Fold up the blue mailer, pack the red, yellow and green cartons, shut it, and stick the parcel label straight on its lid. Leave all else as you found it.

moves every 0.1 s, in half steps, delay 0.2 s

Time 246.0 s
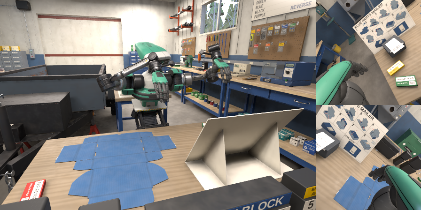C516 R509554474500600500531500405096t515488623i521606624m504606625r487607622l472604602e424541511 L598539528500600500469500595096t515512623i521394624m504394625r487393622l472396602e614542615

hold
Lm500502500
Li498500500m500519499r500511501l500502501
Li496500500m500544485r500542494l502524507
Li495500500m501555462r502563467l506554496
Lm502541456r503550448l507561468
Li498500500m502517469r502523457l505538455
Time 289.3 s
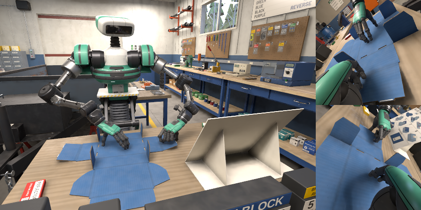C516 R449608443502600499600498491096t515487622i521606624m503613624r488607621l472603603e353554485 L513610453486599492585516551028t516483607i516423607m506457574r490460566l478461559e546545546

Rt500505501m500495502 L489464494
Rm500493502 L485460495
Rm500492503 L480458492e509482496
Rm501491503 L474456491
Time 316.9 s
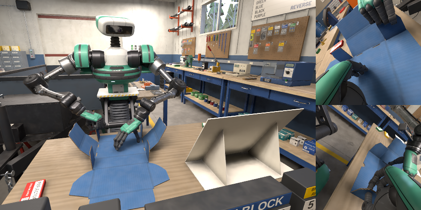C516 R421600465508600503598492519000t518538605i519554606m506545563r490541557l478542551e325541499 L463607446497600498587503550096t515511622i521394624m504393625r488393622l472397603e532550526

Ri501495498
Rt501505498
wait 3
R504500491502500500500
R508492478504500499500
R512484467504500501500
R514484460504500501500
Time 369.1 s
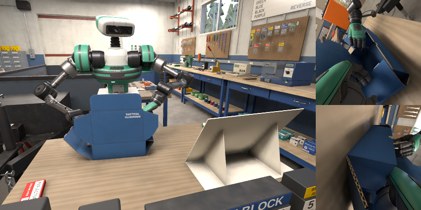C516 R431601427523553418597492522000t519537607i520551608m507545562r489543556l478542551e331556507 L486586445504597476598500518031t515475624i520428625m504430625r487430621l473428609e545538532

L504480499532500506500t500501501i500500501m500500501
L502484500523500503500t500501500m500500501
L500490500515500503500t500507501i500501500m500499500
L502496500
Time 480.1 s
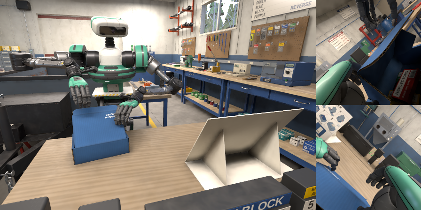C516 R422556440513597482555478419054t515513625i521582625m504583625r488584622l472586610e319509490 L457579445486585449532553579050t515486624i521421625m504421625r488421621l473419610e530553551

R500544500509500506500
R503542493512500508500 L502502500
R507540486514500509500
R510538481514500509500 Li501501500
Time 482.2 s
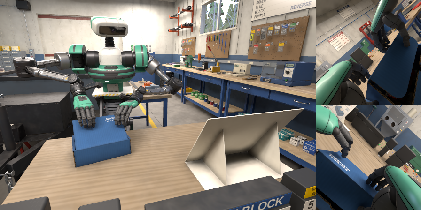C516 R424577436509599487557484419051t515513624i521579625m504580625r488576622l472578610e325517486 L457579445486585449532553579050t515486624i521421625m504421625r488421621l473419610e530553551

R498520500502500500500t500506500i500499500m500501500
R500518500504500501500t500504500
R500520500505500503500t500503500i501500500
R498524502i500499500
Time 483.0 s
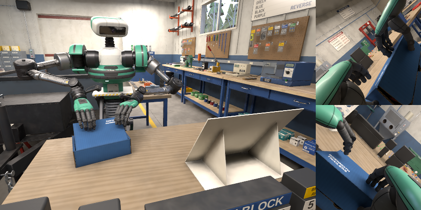C516 R424580437511598485557482420055t515512624i521581625m504582624r488576622l472578610e324519487 L457579445486585449532553579050t515486624i521421625m504421625r488421621l473419610e530553551

R494538509509500506500t500498500i501501501l500504500
hold
Ri501496500m501496502
Rm501495502
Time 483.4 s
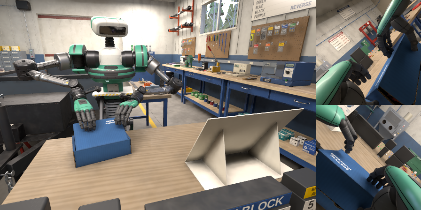C516 R423581438512598485557481420063t515510624i520588625m504588624r488584622l473585610e323520487 L457579445486585449532553579050t515486624i521421625m504421625r488421621l473419610e530553551

Rt500503500i501499500m500499502r500497500l500498500
R497530505t500505500i500497500m500498501r500498500
R498526502t500508500i500495501m500497501
R500522498
R500518498
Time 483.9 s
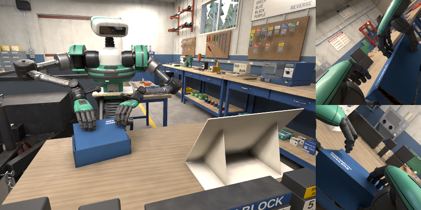C516 R423581438511598485557481420062t515512624i521589625m504590625r487584622l472585610e323520487 L457579445486585449532553579050t515486624i521421625m504421625r488421621l473419610e530553551

R500518498
R500516498
R500516498r500499500
hold
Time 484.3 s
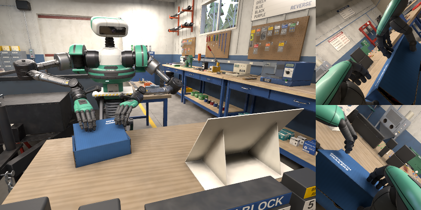C516 R424581438511599487557483420061t515512625i521587625m504589625r488583622l472585610e324519487 L457579445486585449532553579050t515486624i521421625m504421625r488421621l473419610e530553551

hold
R498514500
R498510500
R498508500
R498506500
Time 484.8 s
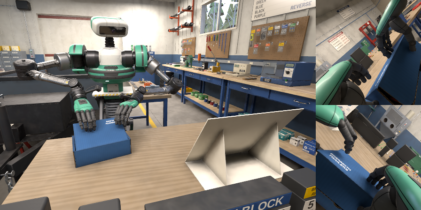C516 R424581438510599487557483419060t515513625i521587625m504589625r488582622l472585610e324519487 L457579445486585449532553579050t515486624i521421625m504421625r488421621l473419610e530553551

R498504500
R500502500
R500502500
hold
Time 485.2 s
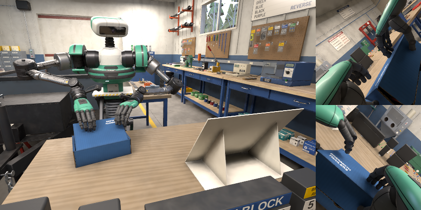C516 R424580438510599488557485419059t515514625i521587625m504589625r488582622l472585610e324519487 L457579445486585449532553579050t515486624i521421625m504421625r488421621l473419610e530553551

hold
L512486479502502500500t500506500i500495500m500494500r500494500l500494500
L524476458504506499500t500511500i500489500m500488500r500488500l499489499
L520480447507514496500t500514500i500486500m500486500r500486500l499488497
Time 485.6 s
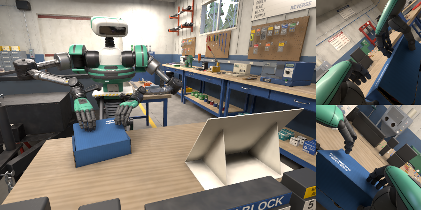C516 R424580438509599489557485419058t515514625i521587626m504588626r488582622l472585610e324519486 L458578443486585450532552579052t515487624i521420625m504420625r488419621l473417610e531552550

L507494447509520494500l500492497
L497500447512526491500
L491506449514530491500l500499500
L491508447514530491500l500501501
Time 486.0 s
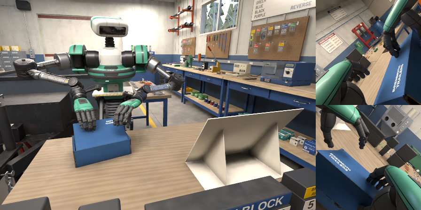C516 R424580438509599489557485419058t515514625i521586626m504588625r488582622l472585610e324518486 L460576434484588456543547577078t515500624i521406626m504407625r487406621l472405607e533545542

L491510447514530489500l500500501
L489508447514530489500
L487510449516530490500
L486514452516530490500
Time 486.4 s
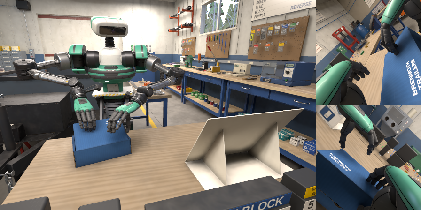C516 R424580438509599489557485419058t515514625i521586626m504588625r488582622l472585610e324518486 L458579423483594469563534570080t515501624i521406626m504406625r487406621l472405607e530532526

L482518455514528489500
L478528462512526487500
L474538471509522486500
L474544483507516486500
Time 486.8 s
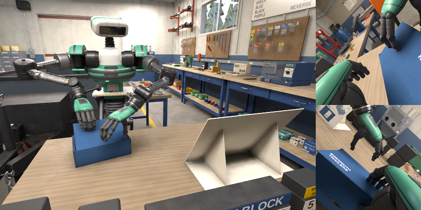C516 R424580438509599489557485419058t515514625i521586626m504588625r488582622l472585610e324518486 L454583413486598485580520556080t515501624i521406625m504406625r487406621l473406607e512531509

L477542488506510489500
L485538495505506493500
L490530500503504495500
L495520503
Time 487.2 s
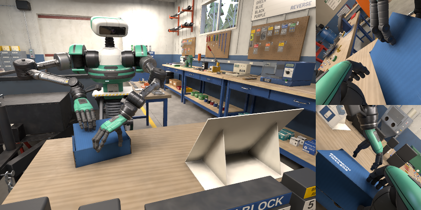C516 R424580438509599489557485419058t515514625i521586626m504588625r488582622l472585610e324518486 L450591411492599491586511549080t515501624i521406625m504406625r487406621l473406607e501532504

L496514503
hold
hold
R500502498
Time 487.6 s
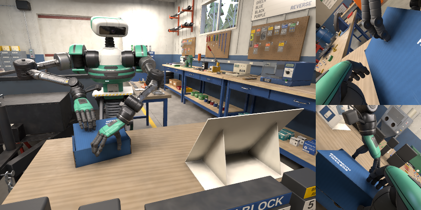C516 R424580438509599489557485419058t515514625i521586626m504588625r488582622l472585610e324518486 L449595411494599492587510548080t515501624i521406625m504406625r487406621l473406607e498533503

R501502496
R502500491
R504500491
R506500491t500507500i500496500m500497500r500499500l500497500
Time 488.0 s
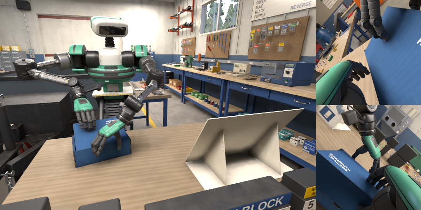C516 R424580437509599489557486419058t515513625i521585626m504587625r488582622l472585610e325518486 L449595411494599491587510548080t515501624i521406625m504406625r487406621l473406607e497533503

R506500491
R503500493 L500500500
Re502494498
hold
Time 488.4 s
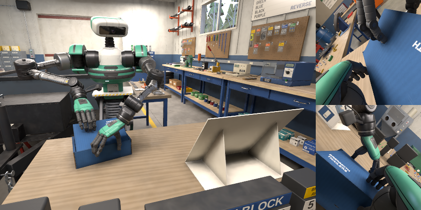C516 R425580435509599489557486419057t515512625i521584626m504586626r488581622l472582610e326518485 L449595411494599491587510548080t515501624i521406625m504406625r487406621l473406607e498533503

hold
R500498500
R500494500
R502490498
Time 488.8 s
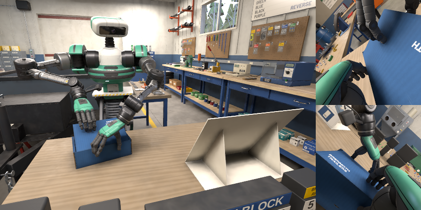C516 R425580435509599489557486419057t515513625i521584626m504586626r488581622l472582610e326518485 L449595411494599491587510548080t515501624i521406625m504406625r487406621l473406607e498533503

R501488496t501508499r500499500
R503490493i500497500m500498500l500499500
R504496491
R506500491t501507499i500496499m500498499r500499500l500498500
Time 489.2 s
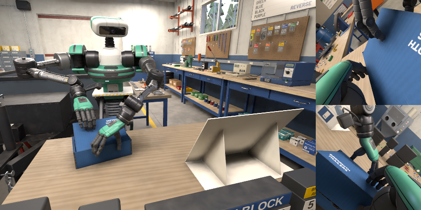C516 R425578435509599489557486419053t516515625i521583626m504584626r488581622l472582610e326517485 L449595411494599491587510548080t515501624i521406625m504406625r487406621l473406607e498533503

R508500488
R508500488t501508499i500498500m500499500
R506500491r500499500
R505500493
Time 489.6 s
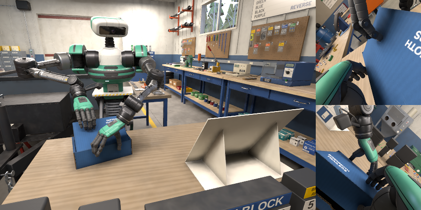C516 R426577433509599490557486419051t516515624i521580625m504582625r488580622l472580610e327517484 L449595411494599491587510549080t515501624i520406625m504406625r487406621l473406607e498533503

Rt501506500 Li501500500
Rt501507499r500499500
Rt500509499i500498500
R502502498t500506499i500499500 Li502500500
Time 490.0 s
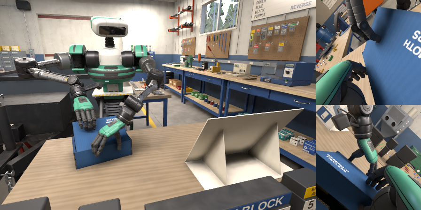C516 R426577432509599489557486419050t516515624i521580625m504582625r488579622l472580610e328517484 L449595411494599491587510549080t515501624i520406625m504406625r487406621l473406607e498533503

R500508500498496498500t500504500i500501500m500501500r500499500
R498514502495492495500t500502500 Li502499500
R499518504492492493500t500502500i500502500
R499518504492496493500t499504500i500501500
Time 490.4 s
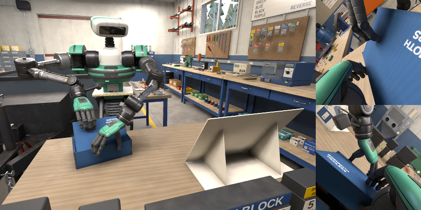C516 R426578432509599489559485420051t516515624i521580625m504582625r488578622l472580610e328517484 L449595411494599491587510549080t515501624i521406625m504406625r487406621l473406607e498533503

R497518505493500495500t500509499i500498500m500499500r500499500
R496518503493500497500t500512499i500496500
R496522503498500498500t500508499i500498500r500501500l500502500
R496526503504500501500t499501500i500501500m500501500r500504500l500504500
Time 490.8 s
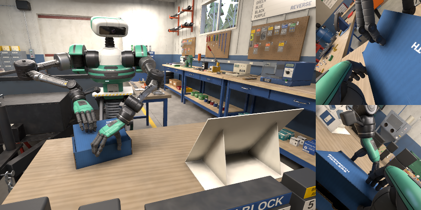C516 R425581434513598484560479423052t516514624i521581625m504582625r488577622l472580610e325520486 L449595411494599491587510549080t515501624i521406625m504406625r487406621l473406607e498533503

R498522502505500503500t499496500i500502500r500506500l500505500
Rt499497500i500502500
hold
Rt498504500i500501500
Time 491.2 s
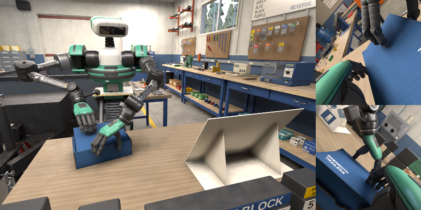C516 R425584434514598484560479423059t516508624i521582625m504583625r488582622l472584610e325521487 L449595411494599491587510549080t515501624i521406625m504406625r487406621l473406607e498533503

R500508498503500504500t498501500i500505500m500505501r500504500l501504499 L500496500
R498512500508500507500t498500500i500507500m500506501r500505500l501502500 L506476499e512484498
R498518500514500509500t497501500i500506500m500506501l500504500 L512454498t500496500i501503499m500503500r500504500l500503501e522474499
R496520503512500510500t498498500i500506500m500507501r500505500l500504499 L521438502t500494500i499508500m500505500r500506500l500505502e536472505
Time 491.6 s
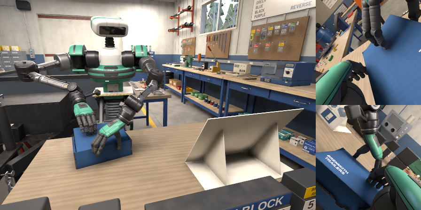C516 R425585434512598486560482422066t516506624i521587625m504587625r488586622l473588609e326521486 L449593411494599492587510549080t515501624i522405625m504406625r487406621l473406607e498532503

R495520507508500507500i500502500r500503500e507494494 L527434511500498500500t500494500i499506500m500505500r500506500l500505501e550474512
R494522509t500494500i500503500m500509500r500505500l500505498 L533438522498492502500t500494500i499507500m500505500r500506500l500503500e566476525
R494520509502500502500t501496500i500501500m500506500 L535448532496486503500t500495500i500504500m500505500
R495522507t501496500i500503500m500507500r500504500l499506498 L534464538493478506500t500491500i500504500m500502500
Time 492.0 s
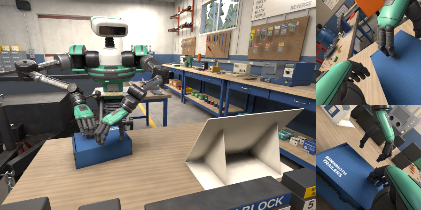C516 R424588435508599491561488421074t514503624i521591625m504593625r488591622l473590609e327520485 L454580413494599491586510551067t515494624i521413625m504412625r488412621l473413609e509526506

R497520505t501498500 L529480543491472508500t501477498i500511500m500506500
R498514502 L528490547491468508500t500501500i500500501m500501500
R498506502t500503500i500497500m500499500r500498500l500497501 L528490547491468508500t500507500i500497500
R498486500502498502500t500505500i500495500m500495500r500496500 L528492545491468508500m500499500
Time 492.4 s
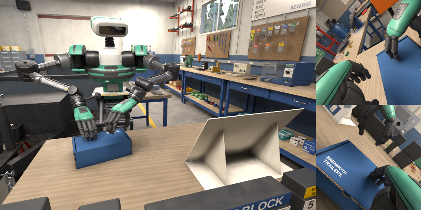C516 R423590436508599491561488421081t515499624i521594625m504597625r488595622l472595607e327521485 L460575421492598484576516563046t515479624i521421625m504416625r488415621l473413609e522525514

R497464496504494501500i500495500 L526492546491466508500
R496456489502486502500t500505500i500495500m500495500r500496500l500495501 L526492548489466508500
R490464484503480504500t500505500i500495500m500495500r500496500l500492501 L526490548489466508500
R485480477505472503500i500495500m500495500r500496500l500492501 L526492548491466508500
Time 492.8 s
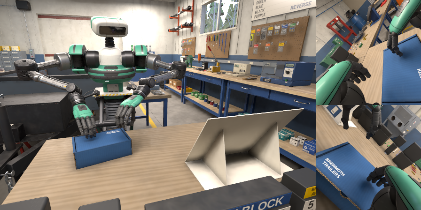C516 R423586436508599493563489423072t515504624i521589625m504593625r488591622l472592608e326519486 L466573430492596475557525578060t515490624i521416625m504416625r488415621l473413609e534523527

R483488469505466503500t500504500i500495500m500495500r500496500l500494500 L528492545491466508500
R482492465505464503500t500504500i500495500m500495500r500495500l500495500 L527494543489466506500
R482494465505462503500t500504500i500495500m500495500r500495500l500495500e514484489 L527492543489466506500
R482494465502462502500t500504500i500495500m500495500r500495500l500495500 L528492545489466508500
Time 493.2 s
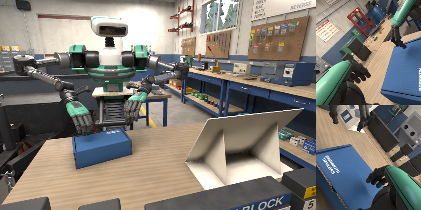C516 R419582429506600497580494441059t515510624i521582625m504586625r488585622l472581609e326513485 L473571441494593465532535588060t515491624i521416625m504416625r488415621l473413609e541527543

R483492467502462502500t500504500i500495500m500495500r500495500l500495500 L528492545489466508500e513500542
R485492468504462501500t500504500i500495500m500495500r500495500l500495500 L525492544491468506500
R485494466505462503500t500504500i500495500m500495500r500495500l500495500 L522492538493470506500
R484494464503462504500t500504500i500495500m500495500r500495500l500495500 L517496525495478505500
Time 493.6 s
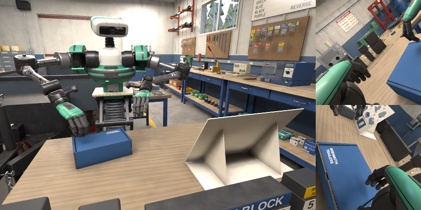C516 R415580422505600501593496464048t515514624i521576625m504580625r488579622l472575609e329514482 L479569450499590456507544590060t515491624i521416625m504416625r488415621l473413609e544527552

R482494465502462502500t500504500i500495500m500496500r500494500l500495500 L511500512496486503500
R483494467502462502500t500504500i500495500m500496500r500494500l500495500 L505500505498492500500
R483492467503464504500t500505500i500495500m500496500r500494500l500495500 L500500502
R485494468503466504500t500505500i500495500m500496500r500494500l501495500
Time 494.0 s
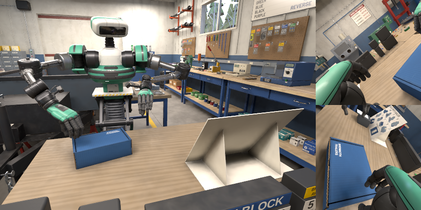C516 R412579415502600505600498491038t515519624i521569625m504575625r488572622l472568609e339518478 L482568454502588453495547588060t515491624i521416625m504416625r488415621l473413609e544528555

R486494470503468504500t500505500i500495500m500496500r500494500l501495500
R489496478502476502500t500505500i500495500m500496500r500494500l500495500
R493496485500484502500t500505500i500495500m500496500r500494500l500495500
R494498493t500505500i500495500m500496500r500494500l500495500
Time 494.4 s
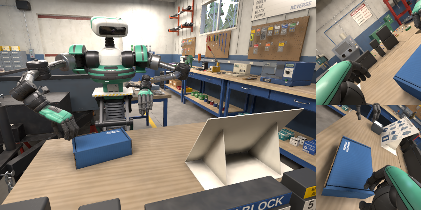C516 R409578409500600507599499514026t515525624i521563625m504569625r488564622l473562609e353519474 L482568454502589454495547588060t515491624i521416625m504416625r488415621l473413609e544528555

Rt500505500i500495500m500496500r500494500l500495500
R498500500500500500500t500505500i500495500m500496500r500494500l500495500
R500500500t500505500i500494500m500496500r500494500l500496500
Rt500505500i500494500m500496500r500494499
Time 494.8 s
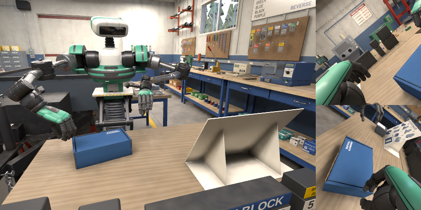C516 R408578408499600507599500517016t515530625i521558626m504565625r488558622l472556609e357518473 L482568454502589454495547588060t515491624i521416625m504416625r488415621l473413609e544528555

Rt500505500i500495500m500496501
Rt500505500m500496501r500498500
Rt500506500m500495500
Rt500506500m500494500
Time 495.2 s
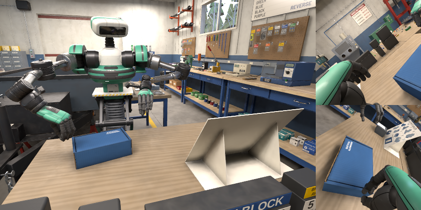C516 R408578408499600507599500517004t515537625i521551626m504560626r488551621l472553609e357518473 L482568454502589454495546588060t515491624i521416625m504416625r488415621l473413609e544528555

Rm500494500 Lt500503501i499496501m500508498r500503500
Rm500494499 Lt500510501i497488501m500522487r500518494l501511501
Rt500506498i500497499m500499499 Lt500517500i495483499m501537466r501540474l504533493
Rt500505498 Lt500517498i495485497m502531459r502539456l506546471
